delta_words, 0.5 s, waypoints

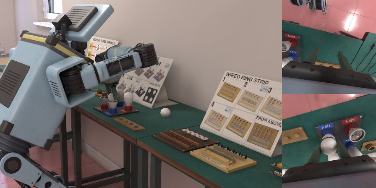R -144 507 2017, 19 97 13, -54 0 84, 50. L -347 470 2236, 0 100 0, -54 0 84, 60. Base. Camera 603, 0 24 97, 100 -1 0

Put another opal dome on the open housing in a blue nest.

R down 5 tipaway 0 close 3 L near 1 tipaway 0 B500500500
